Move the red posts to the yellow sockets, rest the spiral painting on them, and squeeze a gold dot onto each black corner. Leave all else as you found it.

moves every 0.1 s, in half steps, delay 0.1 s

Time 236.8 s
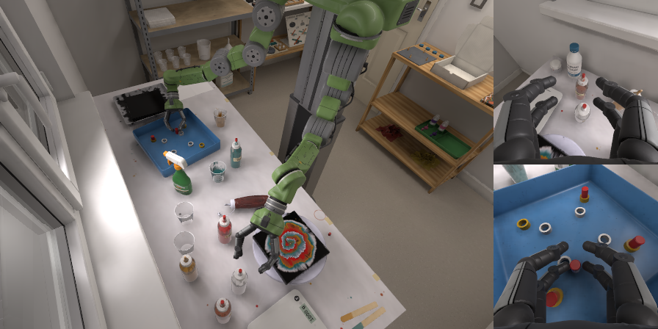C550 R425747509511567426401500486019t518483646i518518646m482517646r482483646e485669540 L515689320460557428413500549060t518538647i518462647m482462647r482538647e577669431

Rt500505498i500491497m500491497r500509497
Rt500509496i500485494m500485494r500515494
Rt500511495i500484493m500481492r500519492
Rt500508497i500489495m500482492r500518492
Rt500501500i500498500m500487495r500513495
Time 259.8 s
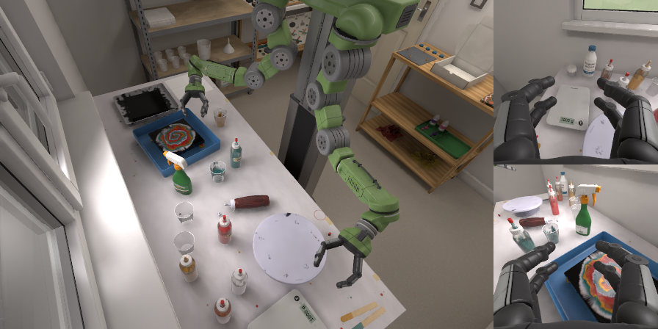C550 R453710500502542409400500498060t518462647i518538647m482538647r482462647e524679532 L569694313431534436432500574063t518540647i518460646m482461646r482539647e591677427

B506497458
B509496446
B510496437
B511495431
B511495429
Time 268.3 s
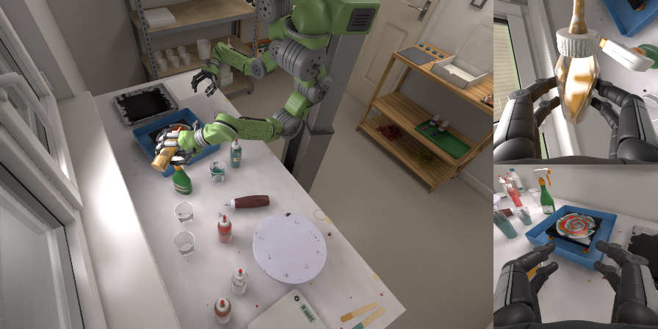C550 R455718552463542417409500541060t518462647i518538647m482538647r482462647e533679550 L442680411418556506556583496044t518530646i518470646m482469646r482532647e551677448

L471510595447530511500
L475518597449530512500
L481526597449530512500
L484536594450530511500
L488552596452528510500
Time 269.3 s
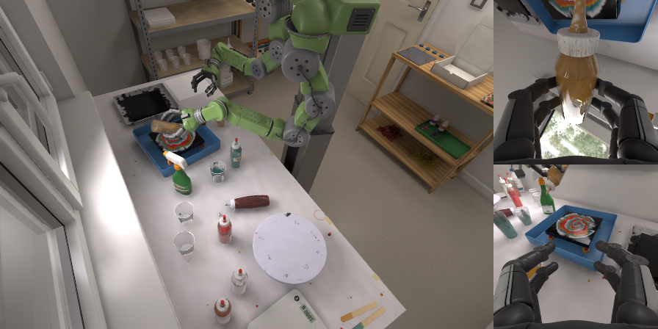C550 R455718552463542417409500541060t518462647i518538647m482538647r482462647e533679550 L431704466411545503515537408044t518530646i518470646m482469646r482532647e562686445

L531548583481524512500
L536540576488524511500
L528538553494518508500
L516536526
L507536510500502500500
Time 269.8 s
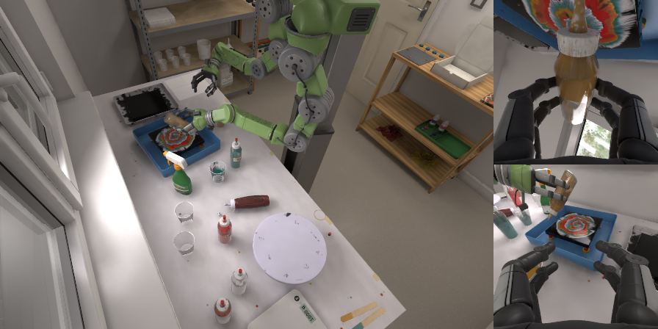C550 R455718552463542417409500541060t518462647i518538647m482538647r482462647e533679550 L438716485408537515494524403044t518530646i518470646m482469646r482532647e564688441

L503534500
L501522499
hold
L501500499
hold
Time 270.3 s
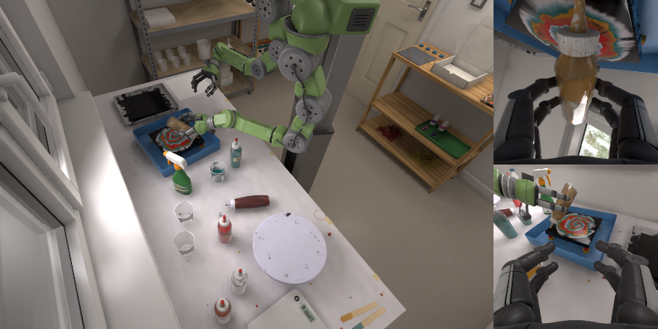C550 R455718552463542417409500541060t518462647i518538647m482538647r482462647e533679550 L438722486408537515494524403044t518530646i518470646m482469646r482532647e564688441

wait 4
L503498497
hold
hold
hold
Lt500494499i500509498m500511498r500489498
Lt500493499i500510498r500488498
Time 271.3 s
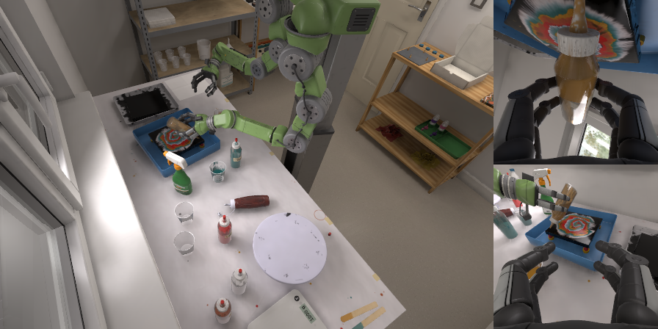C550 R455718552463542417409500541060t518462647i518538647m482538647r482462647e533679550 L438722486409537515494524403044t518530646i518470646m482469646r482532647e564688442

Lm500512498
Lt500493498m500512497
hold
hold
Lt500494499i500508498m500510498r500490498
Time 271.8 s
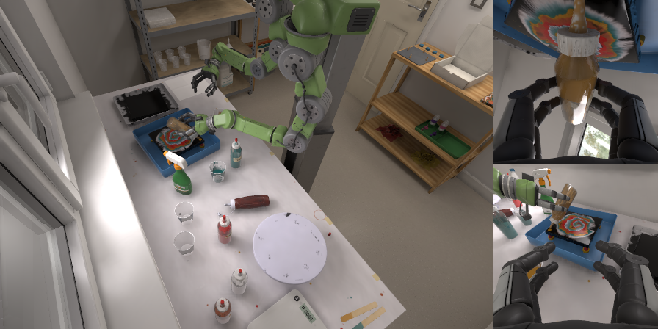C550 R455718552463542417409500541060t518462647i518538647m482538647r482462647e533679550 L438722486409537515494524403043t518529646i518471646m482470646r482532647e564688442

Lt500495499m500509498
Li500507499r500491499
L501498501t500495499i500506499m500508499r500492499
L490488515t500496499
L476478533m500507499
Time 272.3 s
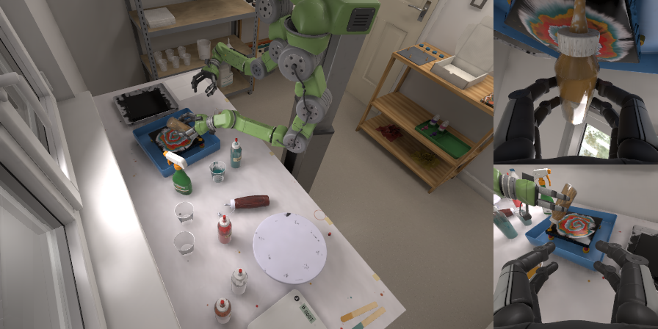C550 R455718552463542417409500541060t518462647i518538647m482538647r482462647e533679550 L438722486409538515494524403043t519530647i518470646m482469646r482532647e562688442

L460480554i500506499
L448492568i500505499r500492499
L442498576
L442498576
L442496576
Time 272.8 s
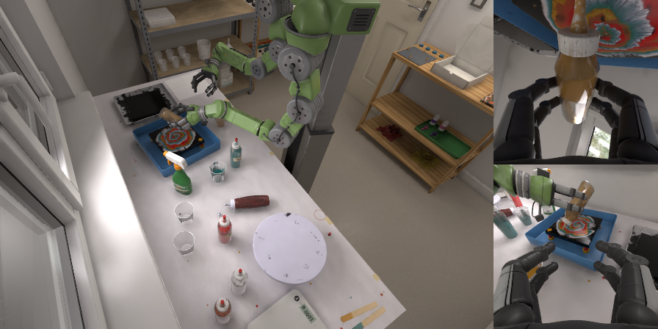C550 R455718552463542417409500541060t518462647i518538647m482538647r482462647e533679550 L426719500408537515494524403044t519530647i518470646m482469646r482532647e549690450

L447500572
L460508557
L473518539
L488512519
L498502504
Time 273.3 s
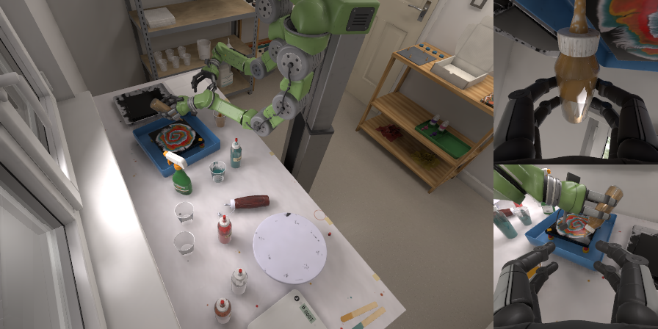C550 R455718552463542417409500541060t518462647i518538647m482538647r482462647e533679550 L412722518408537515494524403044t519530647i518470646m482469646r482532647e531687463

hold
hold
hold
hold
Lt500493499i500509498m500510498r500488498
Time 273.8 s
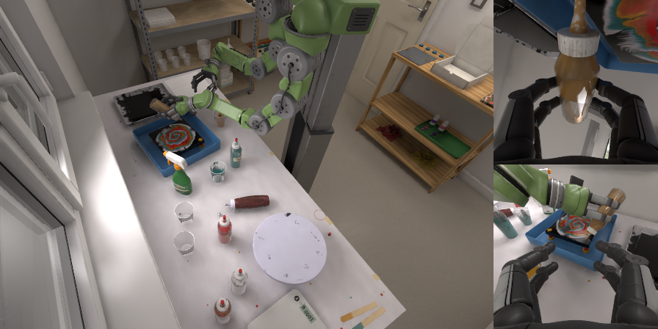C550 R455718552463542417409500541060t518462647i518538647m482538647r482462647e533679550 L412722518409537515494524403044t519530647i518470646m482469646r482532647e531687463

Lt500493498m500511497
Lr500487497
Li500510497
Li500510498
Lr500488498
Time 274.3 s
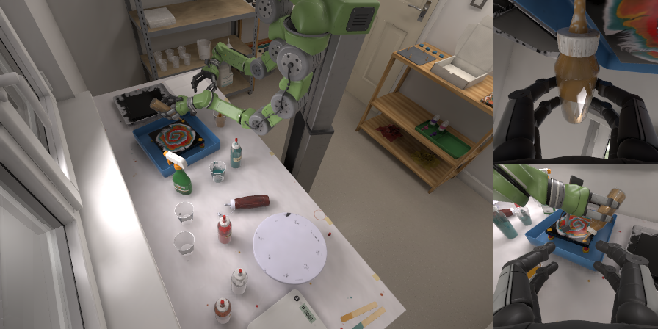C550 R455718552463542417409500541060t518462647i518538647m482538647r482462647e533679550 L412722518409537515494524403043t519529646i518471646m482469646r482531647e531687463

Lt500494499i500508498r500489498
Lt500495499m500510498r500490498
Li500507498m500509498r500491498
Lt500495499i500506499m500508499
L499496496r500492499
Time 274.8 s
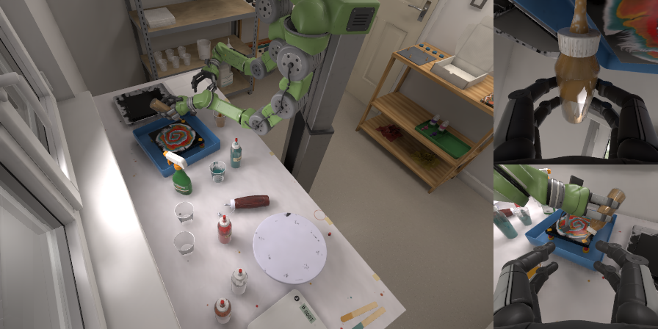C550 R455718552463542417409500541060t518462647i518538647m482538647r482462647e533679550 L412722518409537515494524403043t519530646i518471646m482470646r482532647e531687463

L486486485t500496499i500505499m500507499
L470476471
L451482456
L434492444
L427496439
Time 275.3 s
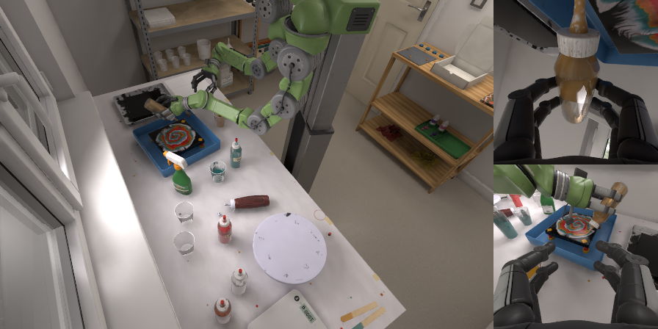C550 R455718552463542417409500541060t518462647i518538647m482538647r482462647e533679550 L404719511409537515494524403044t519530646i518470646m482469646r482532647e526685462

L426498438
L427498439
L431498441
L446508451
L464516465
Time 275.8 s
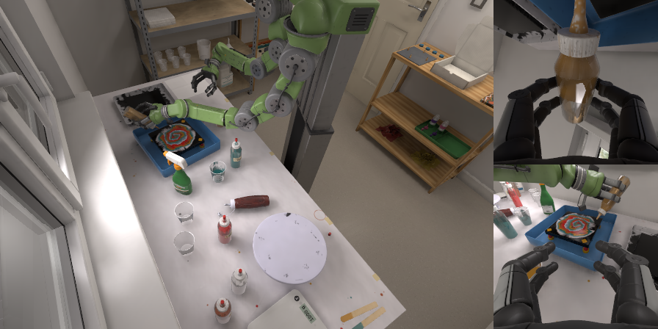C550 R455718552463542417409500541060t518462647i518538647m482538647r482462647e533679550 L385720497408537515494524403044t519530646i518470646m482469646r482532647e514680461

L484512482
hold
hold
hold
hold
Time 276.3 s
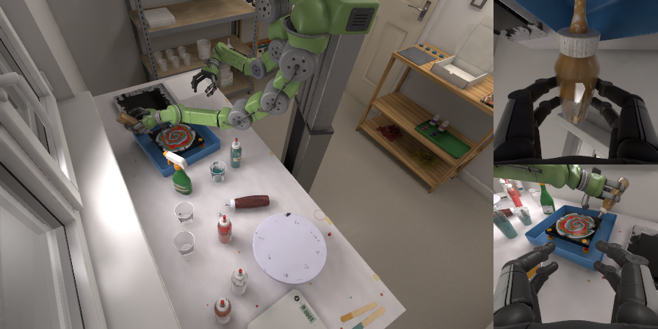C550 R455718552463542417409500541060t518462647i518538647m482538647r482462647e533679550 L380722492408537515494524403044t519530646i518470646m482469646r482532647e509678461

hold
Lt500494499i500509499m500510498r500488498
L503498497t500493498i500509498m500511497r500487497
hold
Li500509498
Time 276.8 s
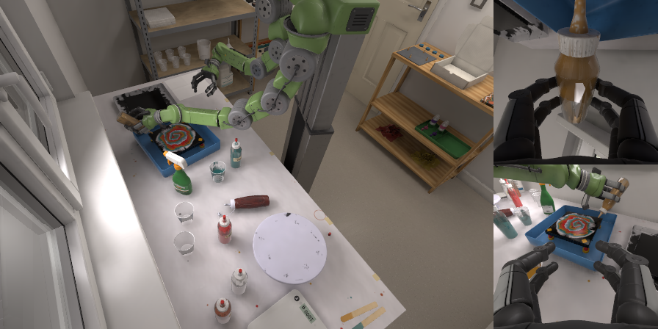C550 R455718552463542417409500541060t518462647i518538647m482538647r482462647e533679550 L380722492409537515494524403043t519530646i518470646m482469646r482532647e509678461

Lm500511498r500488498
hold
Lt500494499r500489498
Lt500495499i500508498m500510498r500490498
Li500507498m500509498r500491498
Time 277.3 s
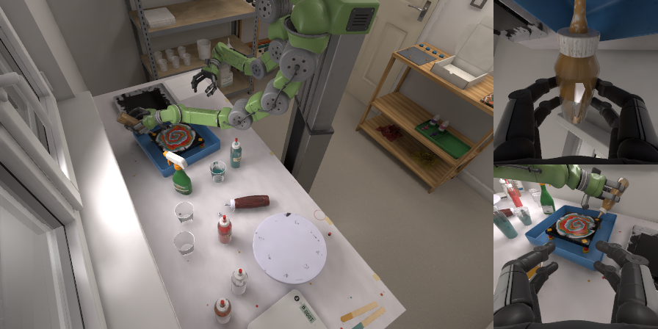C550 R455718552463542417409500541060t518462647i518538647m482538647r482462647e533679550 L380722492409537515494524403043t519529646i518471646m482469646r482531647e509678461

Lt500496499
L504496496i500506499m500508499
L515486484r500492498
L528476466i500505499m500507499
L546482446r500492499
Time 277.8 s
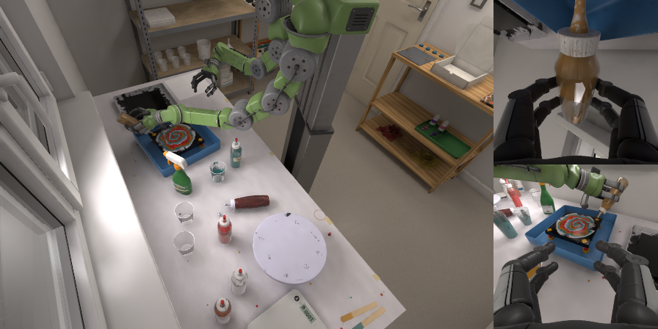C550 R455718552463542417409500541060t518462647i518538647m482538647r482462647e533679550 L381721491409537515494524403044t519530646i518470646m482469646r482532647e511679460

L558492430
L562498423
L561496421
L561498421
L558500427
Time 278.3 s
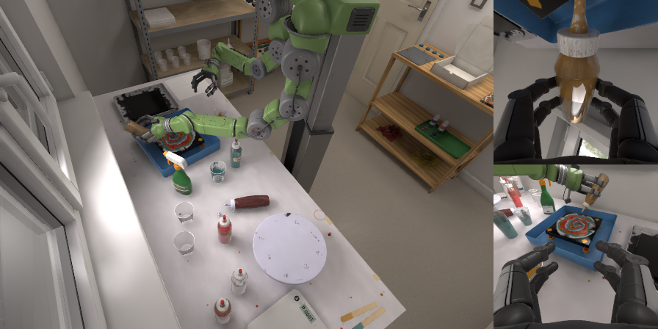C550 R456718552463542417409500541060t518462647i518538647m482538647r482462647e533679550 L396719473409538515494524403044t519530646i518470646m482469646r482532647e528684452

L547510442
L533520459
L518516478
hold
L501498499
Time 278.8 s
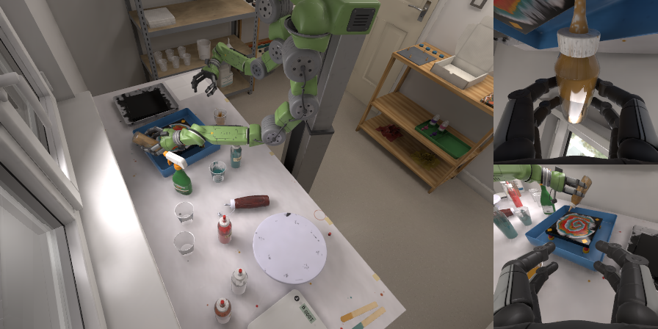C550 R455718552463542417409500541060t518462647i518538647m482538647r482462647e533679550 L406722460408537515494524403044t519530646i518470646m482469646r482532647e540686448

hold
Lt500495499i500507498m500509498r500490498
Lt500494499i500509498m500511498r500488497
Lt500493499r500487497
hold
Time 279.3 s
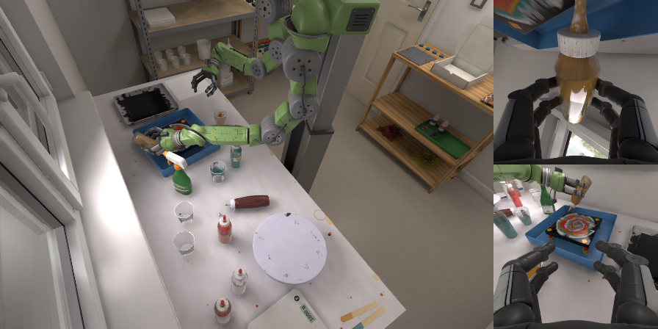C550 R455718552463542417409500541060t518462647i518538647m482538647r482462647e533679550 L406722460408537515494524403043t519530646i518471646m482469646r482532647e540686448

Li500509498m500511498
hold
hold
Lt500495499i500508499m500510498r500489498
Lr500490498
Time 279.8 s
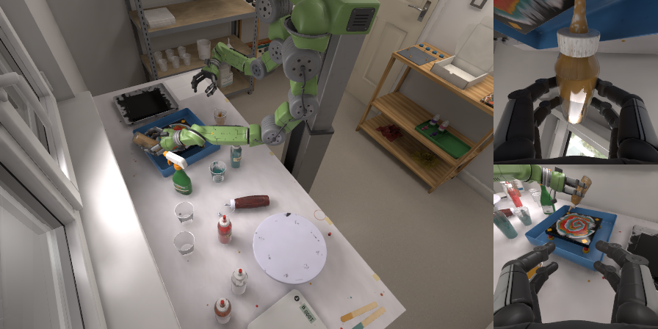C550 R455718552463542417409500541060t518462647i518538647m482538647r482462647e533679550 L406722460408537515494524403043t519529647i518470646m482469646r482531647e540686448

Lt500496499i501507499m501509498r501491498
L501496499m501508498
L501482499i501506499r501492499
L503466500
L504458499m501507499
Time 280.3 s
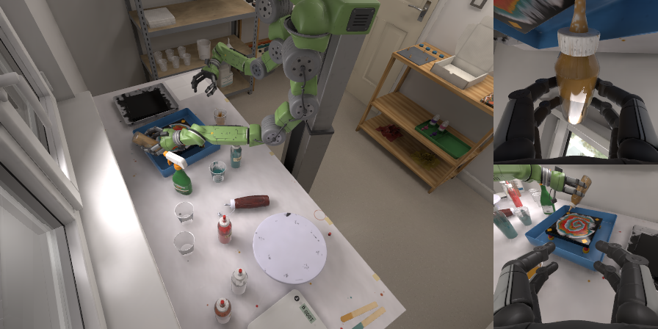C550 R455718552463542417409500541060t518462647i518538647m482538647r482462647e533679550 L406721460408537515494524403043t519530647i518470646m482469646r482532647e540686448

L503460500i501505499
L501474499
Lt500496499
hold
hold
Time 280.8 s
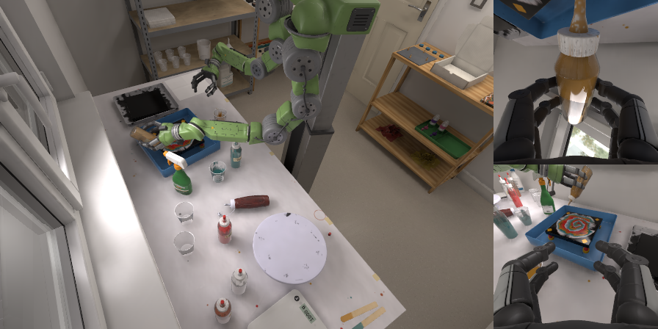C550 R455718552463542417409500541060t518462647i518538647m482538647r482462647e533679550 L406714460409537515494524403044t519530647i518470646m482469646r482532647e541685448

L512464483503492492500i501505499m501507499
L521430467506482480500e506486500
L526416457506476478500e500482500
L530420453509476478500e493482498
L532422446519472482500e494480497
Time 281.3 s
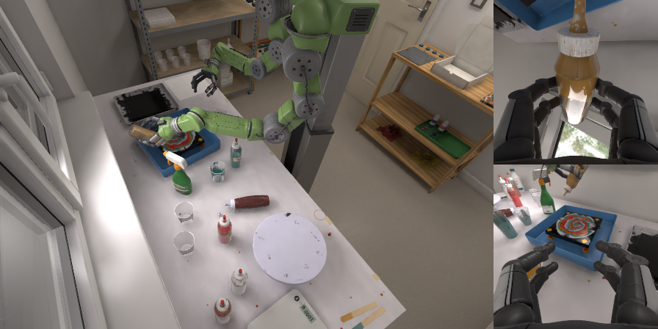C550 R455718552463542417409500541060t518462647i518538647m482538647r482462647e533679550 L409703454412547507507527404044t519530647i518470646m482469646r482532647e541683448

Re503510497 L536428439530466485500e500480497
L541434429540462490500e504480493
L546442424546460490500
L549456418548458493500
L550474415548456493500
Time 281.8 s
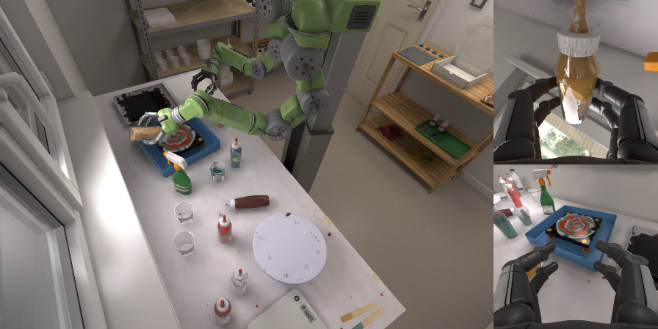C550 R455717552463542417409500541060t518462647i518538647m482538647r482462647e533680550 L419685437418557497538551423044t519530647i518470646m482469646r482532647e542678447

L548494417550458492500
L544506418550460492500
L544518418548460493500
L544522415550460495500
L544522415550460497500
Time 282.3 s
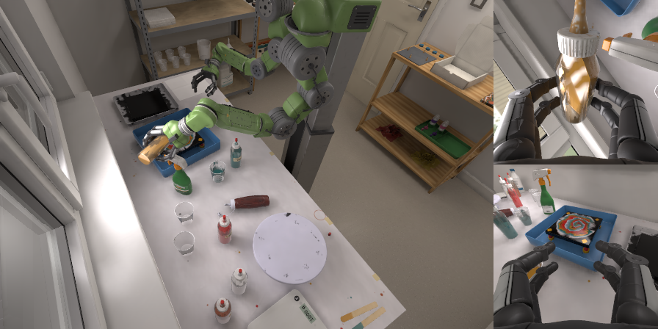C550 R455718552463542417409500541060t518462647i518538647m482538647r482462647e533680550 L433685413424565495564573477044t519530647i518470646m482469646r482532647e545674445

L543518414548458502500
L541514415547458503500
L540512414546458506500
L537514414546458509500
L535518415546460509500
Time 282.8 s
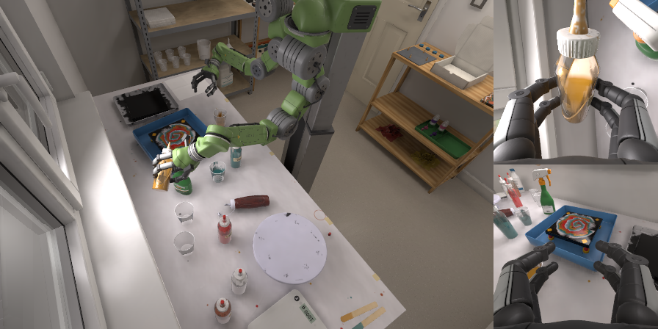C550 R455718552463542417409500541060t518462647i518538647m482538647r482462647e533680550 L443690389424564496559572536044t519530646i518470646m482469646r482532647e545673442

L537526416546460511500
L538534418545460516500
L538544421545460519500
L538550421543460520500
L537550422543458520500
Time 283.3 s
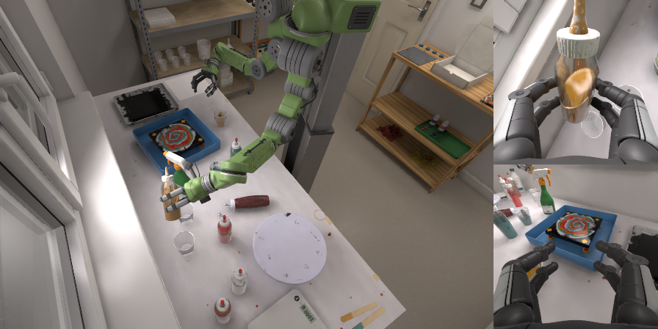C550 R455718552463542417409500541060t518462647i518538647m482538647r482462647e533680550 L453700367417555493528552581044t519530646i518470646m482469646r482532647e544674436

L534546422543460520500
L534542416542462521500
L536538409539462524500
L534536411537460528500
L530536418534462528500
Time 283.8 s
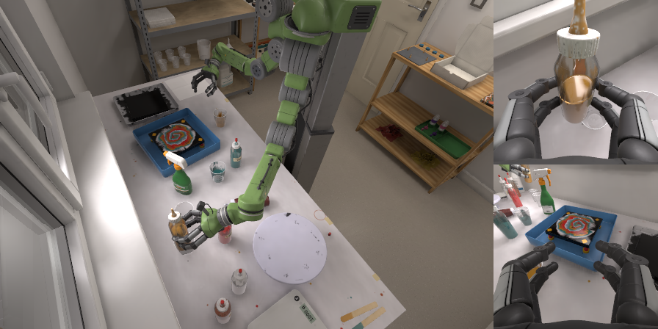C550 R455718552463542417409500541060t518462647i518538647m482538647r482462647e533680550 L461711346411543484492520598044t519530646i518470646m482469646r482532647e544676428

L520548440522474518500
L513562464510488507500
L506574486
L501574499
L501564504
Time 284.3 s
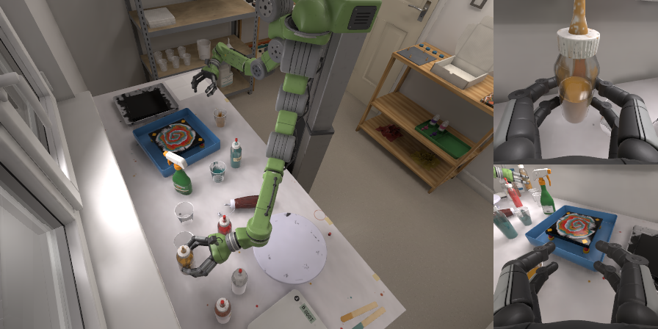C550 R455717552463542417409500541060t518462647i518538647m482538647r482462647e533680550 L466728331410534474472499596044t519530646i518470646m482469646r482532647e542678416

L501548504
L503540503
L503538503
L501528501
L501514501
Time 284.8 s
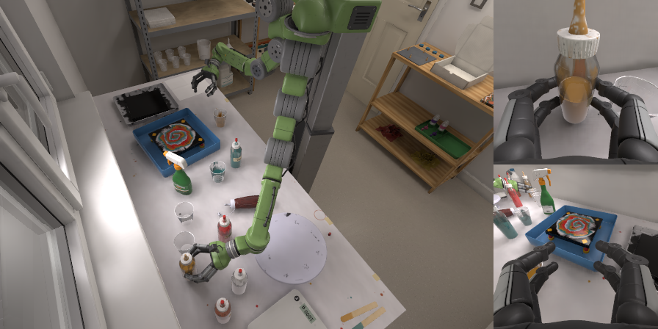C550 R455717552463542417409500541060t518462647i518538647m482538647r482462647e533680550 L466741331410534473471500596044t519530646i518470646m482469646r482532647e540679410

L501506501
L503502503
hold
hold
hold
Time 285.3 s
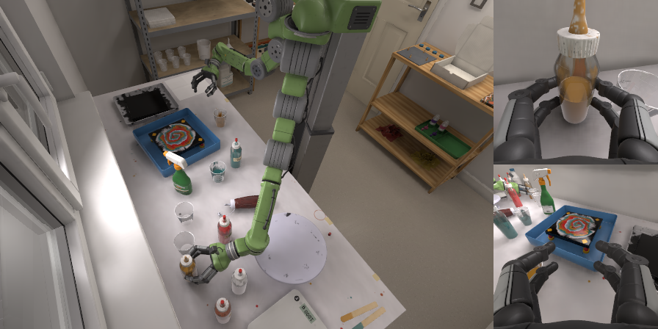C550 R455717552463542417409500541060t518462647i518538647m482538647r482462647e533680550 L466743331410534473471500596044t519530646i518470646m482469646r482532647e540678410

hold
L501500501t500498499i501503499m501504499r501496499
Lt500499500i500501500m500501500r500499500
Lt500501500i500499500m500499500r500501500
Lt500502500i500498500m500498500r500502500
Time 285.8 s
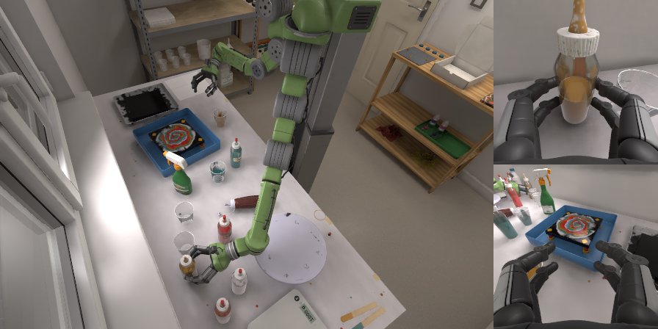C550 R455717552463542417409500541060t518462647i518538647m482538647r482462647e533680550 L465743331410534473471500596045t519530646i518469646m482468646r482532647e540678409

Lt500503500i500498500m500498500r500502500
Lt500503500i500497500m500497500r500503500
Lt500508500i500493500m500493500r500507500
Li500493500m500494500r500506500
hold
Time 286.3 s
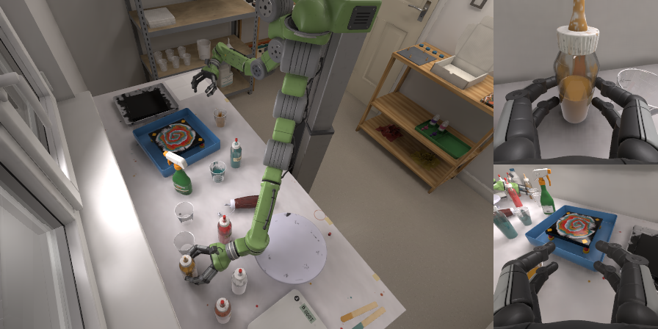C550 R455717552463542417409500541060t518462647i518538647m482538647r482462647e533680550 L466743331410534473471500596057t519537646i518464647m482463646r482538647e540678409

hold
L511492503
L528482509
L541470514
L543458514
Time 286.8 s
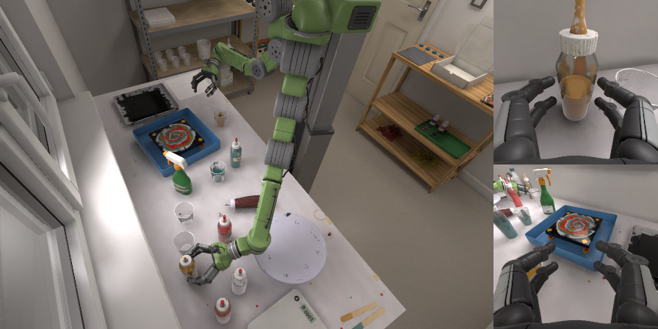C550 R455717552463542417409500541060t518462647i518538647m482538647r482462647e533680550 L468741332410535473471500596063t519540646i518460647m482461646r482540647e542679412

L542446513
L539434513
L534422512t500504500i500496500m500496500r500504499
L527414508
L520406506t500505500i500495500m500495500r500505500
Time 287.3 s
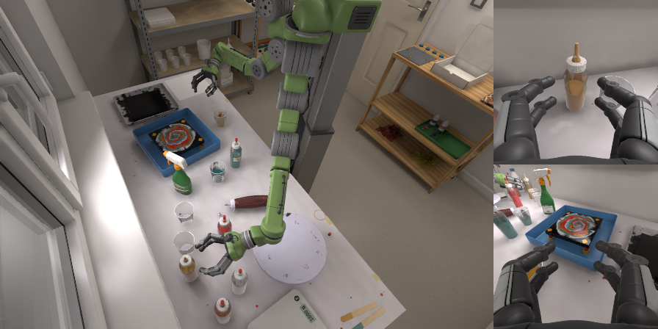C550 R456717552463542417409500541060t518462647i518538647m482538647r482462647e533680550 L479724335410535473471500596067t519542646i518459647m482459646r482542647e548679426

L517402503t500506500i500494500m500494500r500506500
L514402503t500504500r500504500
L513402505t500507500i500492500m500492500r500507500
L510424505
L507462502
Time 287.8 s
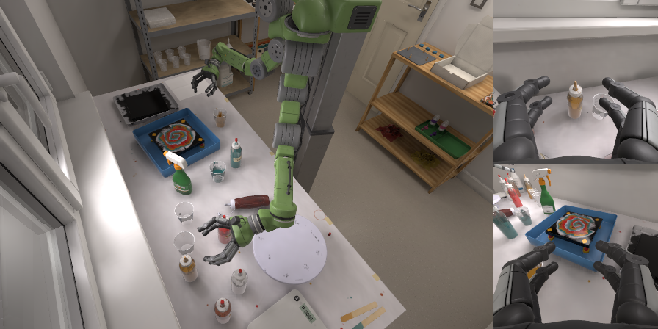C550 R456717552463542417409500541060t518462647i518538647m482538647r482462647e533680550 L483698336410535473471500596084t519550646i518450647m482450647r482550647e549675430

Lr500502500
hold
L500500500
hold
hold
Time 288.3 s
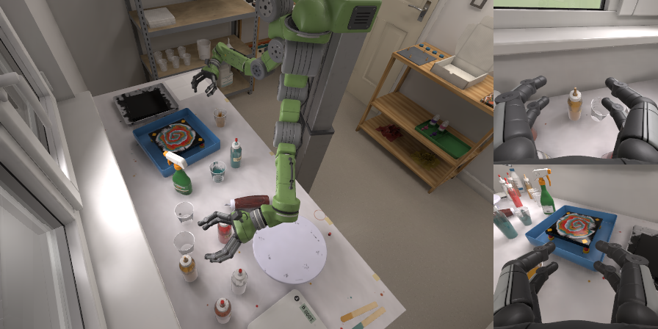C550 R455717552463542417409500541060t518462647i518538647m482538647r482462647e533680550 L484696336410534473472500596089t519553646i518447647m482448646r482553647e549674430

L501498504
hold
hold
hold
hold
